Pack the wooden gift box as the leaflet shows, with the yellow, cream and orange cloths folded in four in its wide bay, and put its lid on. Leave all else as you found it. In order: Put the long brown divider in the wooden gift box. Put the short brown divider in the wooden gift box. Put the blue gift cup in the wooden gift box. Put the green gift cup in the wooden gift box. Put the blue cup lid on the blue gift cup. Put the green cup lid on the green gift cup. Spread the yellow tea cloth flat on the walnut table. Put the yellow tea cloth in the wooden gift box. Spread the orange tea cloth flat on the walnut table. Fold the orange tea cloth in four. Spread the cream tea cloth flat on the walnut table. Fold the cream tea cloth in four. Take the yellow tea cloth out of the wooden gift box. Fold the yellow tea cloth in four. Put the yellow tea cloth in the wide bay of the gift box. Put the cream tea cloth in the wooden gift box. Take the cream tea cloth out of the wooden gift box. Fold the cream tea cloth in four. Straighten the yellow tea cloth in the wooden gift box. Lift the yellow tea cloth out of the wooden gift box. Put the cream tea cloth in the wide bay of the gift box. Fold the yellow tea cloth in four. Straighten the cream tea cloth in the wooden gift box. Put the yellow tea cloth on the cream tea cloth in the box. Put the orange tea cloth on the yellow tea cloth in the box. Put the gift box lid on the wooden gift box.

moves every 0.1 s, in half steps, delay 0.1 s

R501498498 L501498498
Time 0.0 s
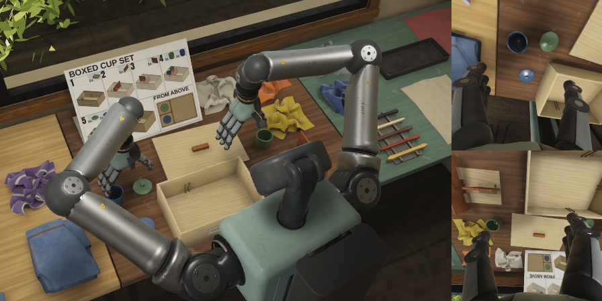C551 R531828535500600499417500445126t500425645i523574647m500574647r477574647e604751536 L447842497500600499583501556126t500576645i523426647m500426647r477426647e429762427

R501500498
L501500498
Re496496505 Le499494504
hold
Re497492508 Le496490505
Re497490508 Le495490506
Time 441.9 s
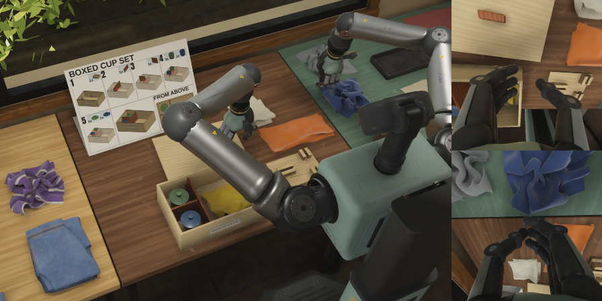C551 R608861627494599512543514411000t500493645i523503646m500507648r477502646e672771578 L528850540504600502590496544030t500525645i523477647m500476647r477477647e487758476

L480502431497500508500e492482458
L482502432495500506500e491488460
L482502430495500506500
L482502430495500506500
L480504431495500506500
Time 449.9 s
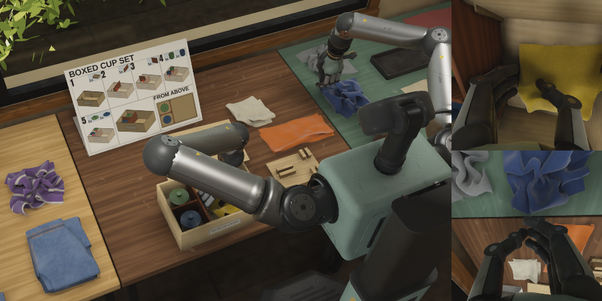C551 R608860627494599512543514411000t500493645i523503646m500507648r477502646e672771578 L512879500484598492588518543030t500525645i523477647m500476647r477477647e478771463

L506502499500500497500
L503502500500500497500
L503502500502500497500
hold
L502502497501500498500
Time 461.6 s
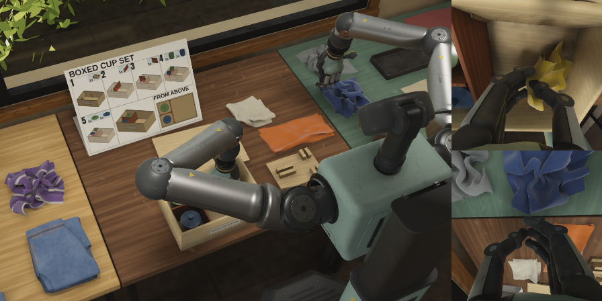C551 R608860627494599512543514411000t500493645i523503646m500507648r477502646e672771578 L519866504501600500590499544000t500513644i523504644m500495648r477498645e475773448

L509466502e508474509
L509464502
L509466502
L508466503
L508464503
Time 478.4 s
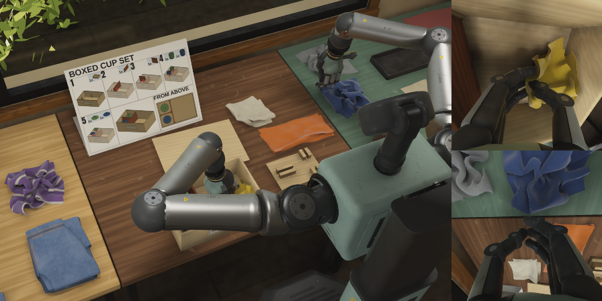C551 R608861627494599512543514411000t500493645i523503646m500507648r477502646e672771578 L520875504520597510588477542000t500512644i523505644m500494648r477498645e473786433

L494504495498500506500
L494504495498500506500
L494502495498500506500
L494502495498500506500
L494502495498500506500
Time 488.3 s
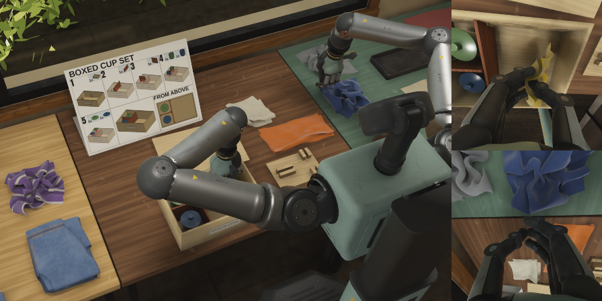C551 R608861627494599512543514411000t500493645i523503646m500507648r477502646e672771578 L519851505502600501590497544000t500512644i523505644m500494648r477498645e478765444

L500446503499500502500e514464498
L500448503499500502500e517460498
L498448503e517464498
L495454506e513474500
L493460509499498502500e514470501
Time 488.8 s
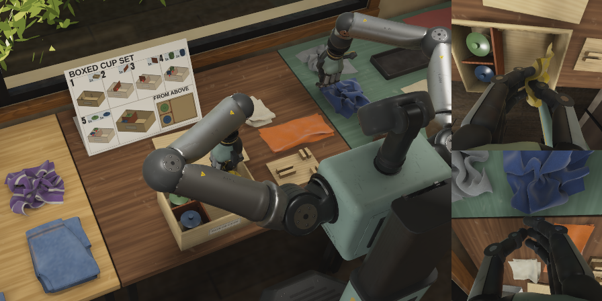C551 R608860627494599512543514411000t500493645i523503646m500507648r477502646e672771578 L518837506501600501590499544000t500512644i523505644m500494648r477498645e481756442

L487466513499496502500e516468502
L482470516500494500500e512478504
L477478520500494500500e507488508
L472486526501492498500e503494512
L466492530501490498500
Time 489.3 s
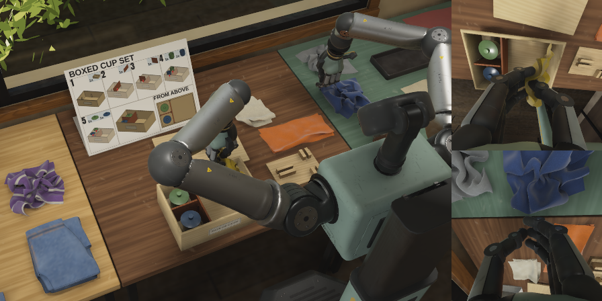C551 R608860627494599512543514411000t500493645i523503646m500507648r477502646e672771578 L512831512502600501587498549000t500512644i523505644m500494648r477498645e484751443

L464496533503490500500
L464498533503490500500
L462500531501490498500
L462500531501490498500
L464498533503488500500
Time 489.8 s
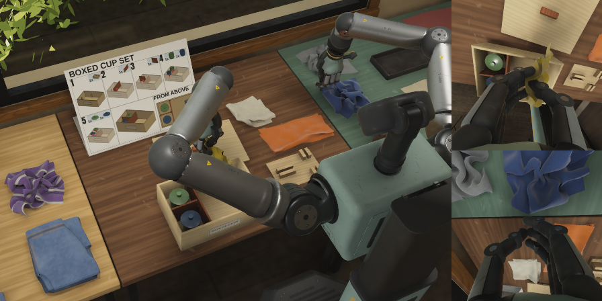C551 R608861627494599512543514411000t500493645i523503646m500507648r477502646e672771578 L501831521503600502582496557000t500512644i523505644m500494648r477498645e484751448

L463496534503488500500
L464498533501490498500e506494528
L463500534501490498500e506494528
L462500531503488500500e505498527
L462504529503488500500
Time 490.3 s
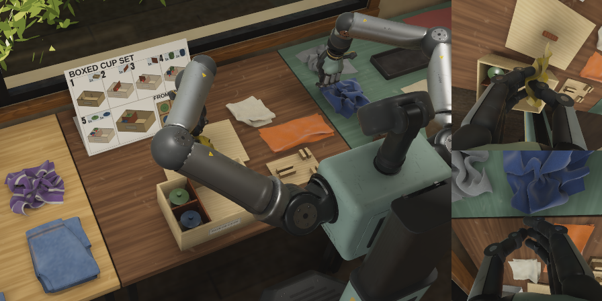C551 R608861627494599512543514411000t500493645i523503646m500507648r477502646e672771578 L491831531505600504575494566000t500512644i523505644m500494648r477498645e485751454

L462508526503490500500
L460512525503490500500
L461514523503490500500
L461518520504490498500
L461522517504490498500
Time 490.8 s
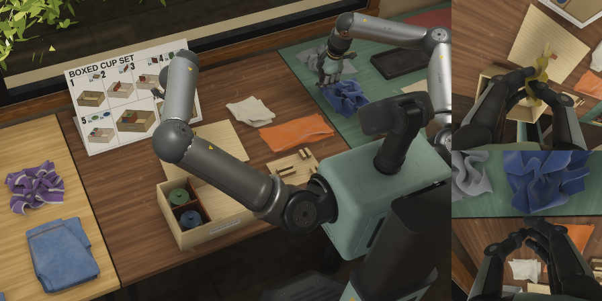C551 R608861627494599512543514411000t500493645i523503646m500507648r477502646e672771578 L480835538506600506568491573000t500512644i523505644m500494648r477498645e485753460

L462524516503490500500
L462524516503490500500
L460524515504490498500
L460524515504492498500
L463524512503492500500
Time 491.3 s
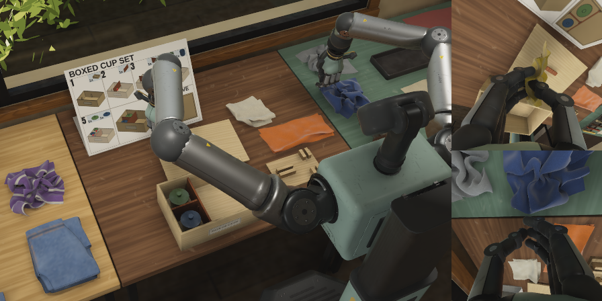C551 R608861627494599512543514411000t500493645i523503646m500507648r477502646e672771578 L470841543507599509562488578000t500512644i523505644m500494648r477498645e483757463

L464526507503492500500
L467526500504492498500
L468526495504494498500e488532503
L470526486504496498500e484538495
L475528477504498498500
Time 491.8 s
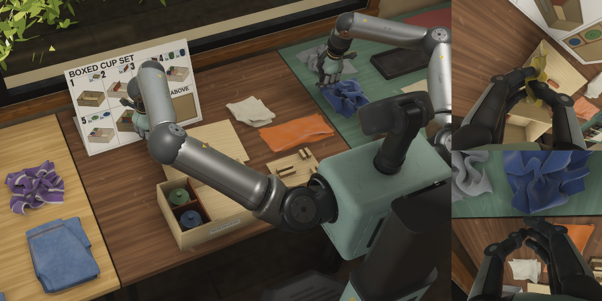C551 R608860627494599512543514411000t500493645i523503646m500507648r477502646e672770578 L460849544508599512556485581000t500512644i523505644m500494648r477498645e481763466

L481522475504498498500
L489514481
L496508489
hold
hold
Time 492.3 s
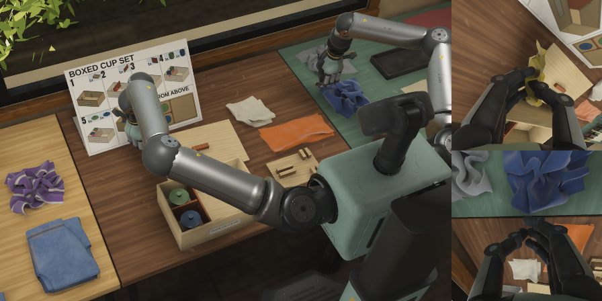C551 R608860627494599512543514411000t500493645i523503646m500507648r477502646e672771578 L456854540510598514555483582000t500512644i523505644m500494648r477498645e478768461

hold
hold
hold
L504496498
hold
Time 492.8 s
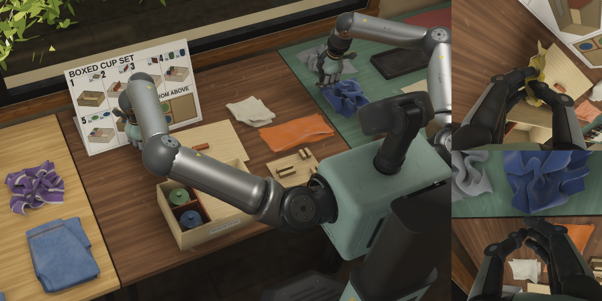C551 R608860627494599512543514411000t500493645i523503646m500507648r477502646e672771578 L456854540510599514555483582000t500512644i523505644m500494648r477498645e478768461

L503496500
L501496498
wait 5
L499500494
L497504490501500498500
L494508485
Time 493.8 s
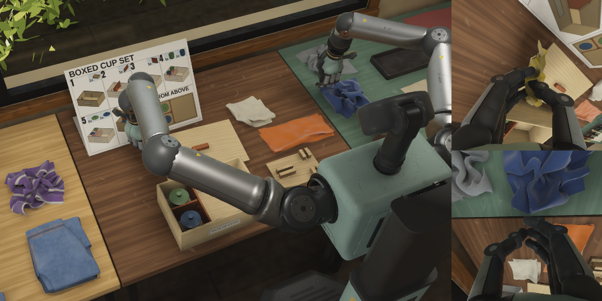C551 R608861627494599512543514411000t500493645i523503646m500507648r477502646e672771578 L456854539510599514555483582000t500512644i523505644m500494648r477498645e478768461

L490512480503500500500
L490512480504500498500e491522485
L490510480e491524488
L489512479501500498500
L488512480503500500500
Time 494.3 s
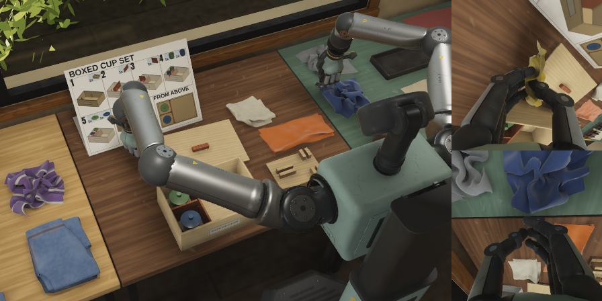C551 R608860627494599512543514411000t500493645i523503646m500507648r477502646e672771578 L453857535511598516555480581000t500512644i523505644m500494648r477498645e476772456

L489512481503500500500
L490512480503500500500
L491512483504500498500
L490514480
L490514480501500498500e495520493
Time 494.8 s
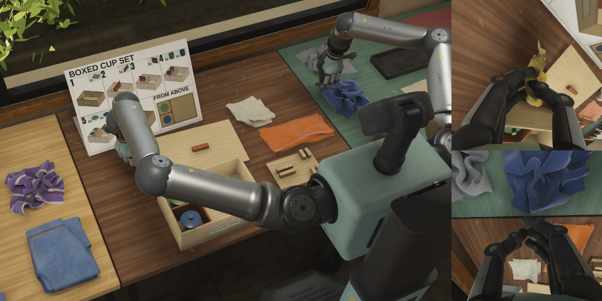C551 R608860627494599512543514411000t500493645i523503646m500507648r477502646e672771578 L449862529513597519555477581000t500512644i523505644m500494648r477498645e475776450

L491514483501500498500e495522493
L491514483503500500500
L491514483503500500500
L492514481
L492514481501500498500
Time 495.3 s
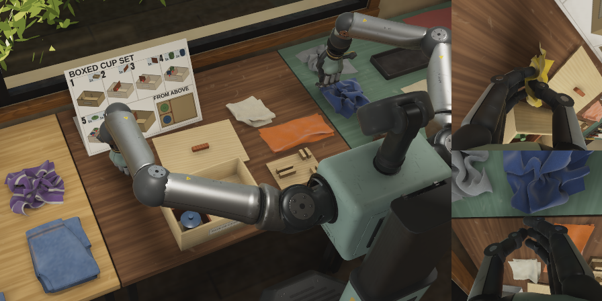C551 R608860627494599512543514411000t500493645i523503646m500507648r477502646e672771578 L446867525514597521554475580000t500512644i523505644m500494648r477498645e474780446

L491514483504500498500
L489514481
L490514480
L492514481501500498500
L492514481
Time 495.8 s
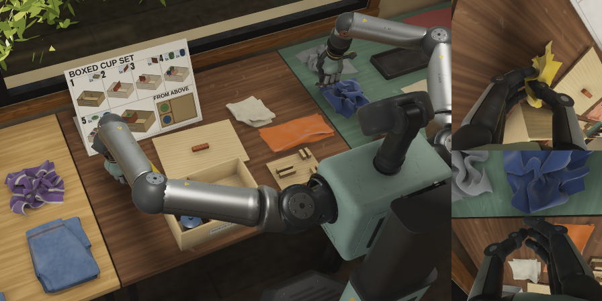C551 R608860627494599512543514411000t500493645i523503646m500507648r477502646e672771578 L442871520515596523554472580000t500512644i523505644m500494648r477498645e473783443

L491514483503500500500e498518493
L491512483503500500500
L490512480
L489510481503500500500
L489510481
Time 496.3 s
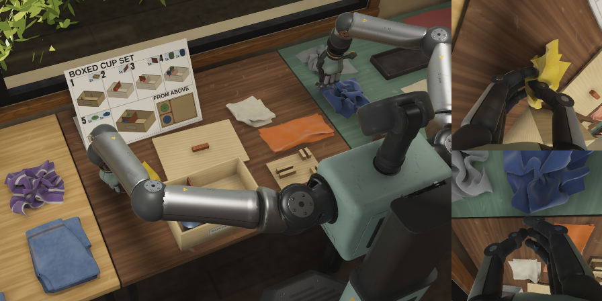C551 R608860627494599512543514411000t500493645i523503646m500507648r477502646e672770578 L439876515517596525554470579000t500512644i523505644m500494648r477498645e473787440

L489510479
L489508479
L490506480
L492504484
L494502485
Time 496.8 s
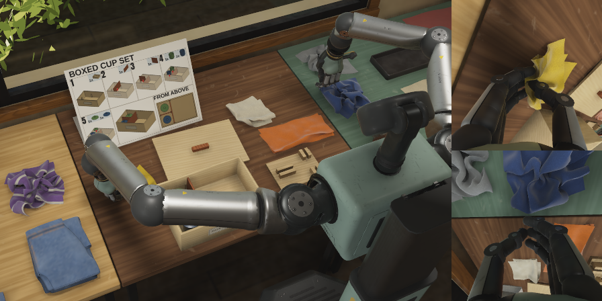C551 R608860627494599512543514411000t500493645i523503646m500507648r477502646e672771578 L436878510517595525554469579000t500512644i523505644m500494648r477498645e473788438

L496500489
L497500490
L498500493
L501498496
hold
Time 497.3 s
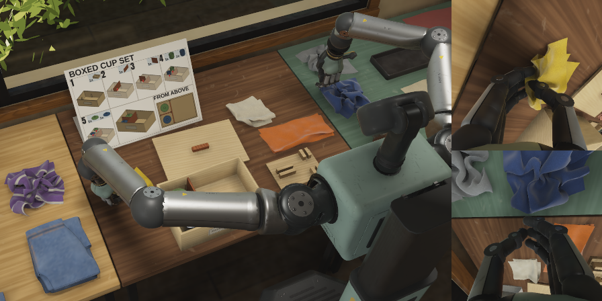C551 R608860627494599512543514411000t500493645i523503646m500507648r477502646e672771578 L434879507517595525553470579000t500512644i523505644m500494648r477498645e473788437

hold
L503496500501500498500
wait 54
Lm500509496
Lt500496498i500494501m500503497r500497500
Lt500504500i500483502m500493498r500488501
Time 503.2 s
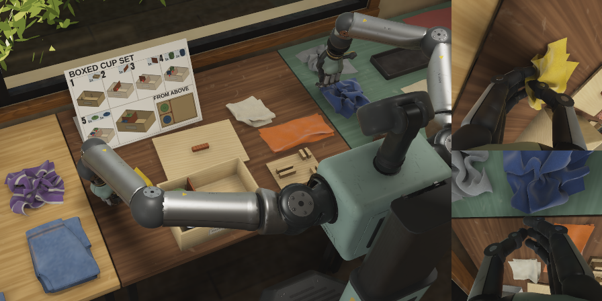C551 R608860627494599512543514411000t500493645i523503646m500507648r477502646e672771578 L434879507518595526553469579000t500512644i523505644m500494648r477498645e473788437

Lt500509501m500488499r500483502
Lt500510502i500481502m500487500
Lt500507501m500491500
hold
hold
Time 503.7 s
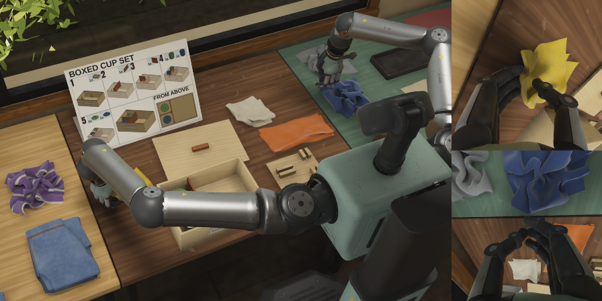C551 R608860627494599512543514411000t500493645i523503646m500507648r477502646e672771578 L434879507518595526553469579020t500520645i523483647m500481647r477482647e473788437

hold
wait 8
L501492498t500503500i500497500m500498500r500497500
L502486497t500506500i500494500m500494500r500494500
L502480497t500509500i500491500m500492500r500491500
L501478496m500493500
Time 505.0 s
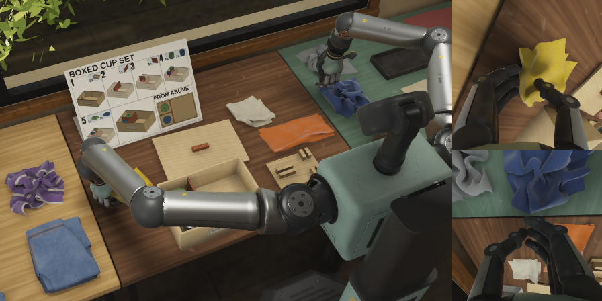C551 R608860627494599512543514411000t500493645i523503646m500507648r477502646e672771578 L434878507518595526553469579028t500524645i523478647m500478647r477478647e473788437

L501476496499498502500
L501476498497494500500
L506480499497492500500
L506484502497492500500
L504488501496490502500
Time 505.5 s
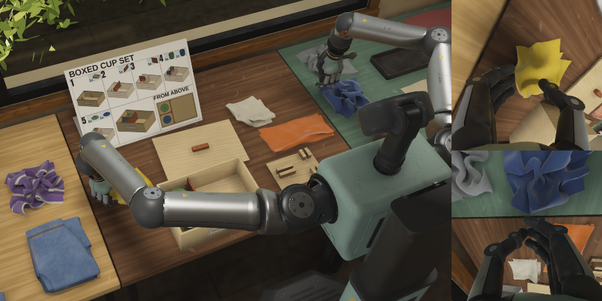C551 R608860627494599512543514411000t500493645i523503646m500507648r477502646e672771578 L434872507516596525550470581040t500530645i523472647m500472647r477472647e473786436

L506490502496490502500
L507490501497488500500
L507490501497488500500
L506492502496490502500
L508490503496490502500
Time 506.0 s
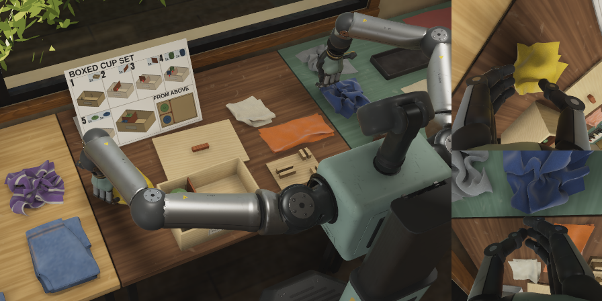C551 R608860627494599512543514411000t500493645i523503646m500507648r477502646e672771578 L435870507512596523541474587040t500530645i523472647m500472647r477472647e473786435

L508490503496488502500
L507490501496488502500
L507490501497490500500
L506490502497488500500
L506492502496488502500
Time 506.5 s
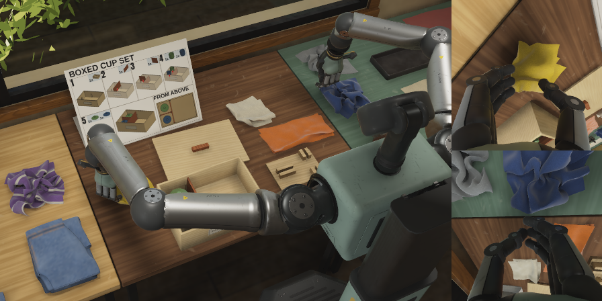C551 R608860627494599512543514411000t500493645i523503646m500507648r477502646e672771578 L436868508509597521532477592040t500530645i523472647m500472647r477472647e473785434

L507492501496490502500
L507490501497488500500
L506490502497488500500
L506492502496490502500
L506492502494490501500
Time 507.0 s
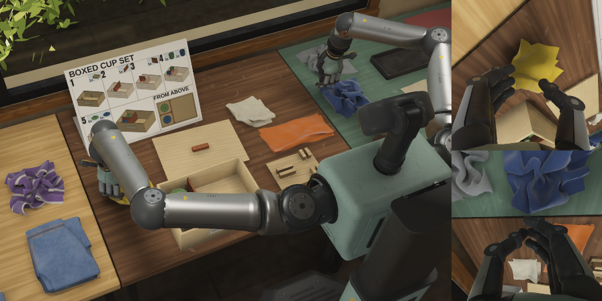C551 R608860627494599512543514411000t500493645i523503646m500507648r477502646e672771578 L437867509506598518522481596040t500530645i523472647m500472647r477472647e473785435

L506490502494488501500
L509490502496488502500
L509490502497488500500
L506492499497488500500
L504492501496490502500
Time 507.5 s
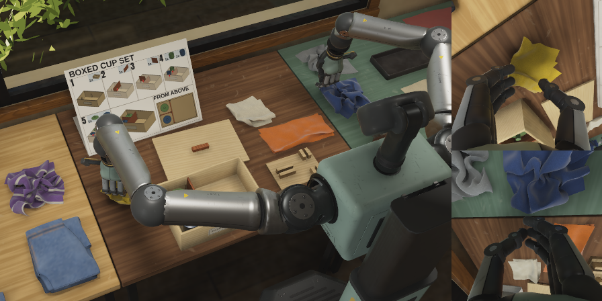C551 R608860627494599512543514411000t500493645i523503646m500507648r477502646e672771578 L438865509503599515511485598040t500530645i523472647m500472647r477472647e473784436

L506490502496490502500
L508490503497488500500
L508492503497488500500
L506492502496490502500
L506494502497490500500
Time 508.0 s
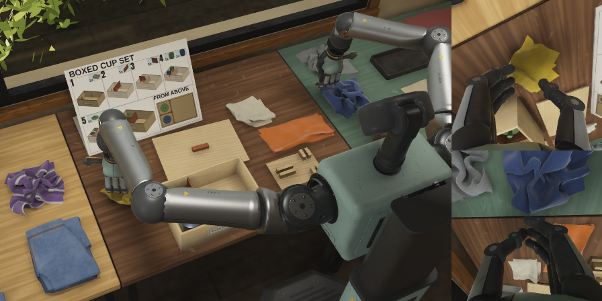C551 R608860627494599512543514411000t500493645i523503646m500507648r477502646e672771578 L439863510501599511500489599040t500530645i523472647m500472647r477472647e473783438

L509494502498488499500
L507496501497488500500
L507498501499488502500
L509498502500488500500
L506498502498488499500
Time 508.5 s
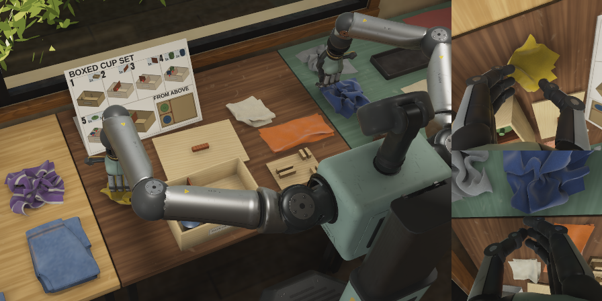C551 R608860627494599512543514411000t500493645i523503646m500507648r477502646e672771578 L440863511499600510490490599040t500530645i523472647m500472647r477472647e473783439

L506496502498490499500e500492516
L504496501500494500500
hold
hold
L503498500500500500500
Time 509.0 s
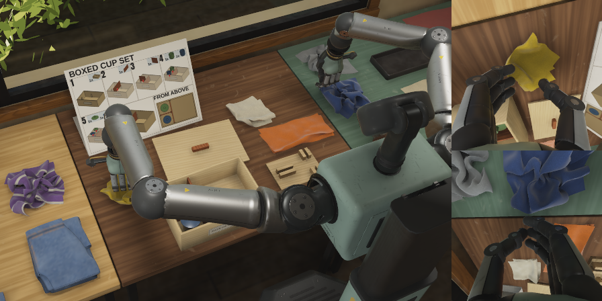C551 R608860627494599512543514411000t500493645i523503646m500507648r477502646e672771578 L441863511499600509483491598040t500530645i523472647m500472647r477472647e473782439

hold
hold
L506498499500494500500
L507498501498490499500
L507496501498488499500
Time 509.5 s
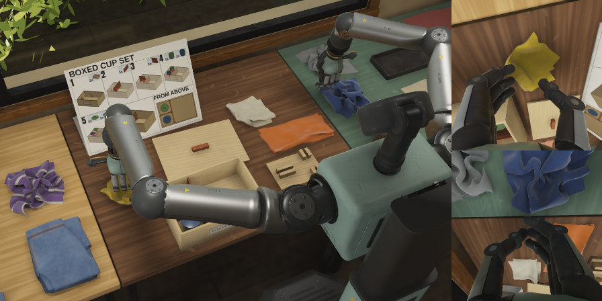C551 R608860627494599512543514411000t500493645i523503646m500507648r477502646e672771578 L441863511499600508479492598040t500530645i523472647m500472647r477472647e473782440

L508496503500488500500
L508498503500488500500
L507498501498488499500
L507498501497488500500
L506498502497488500500
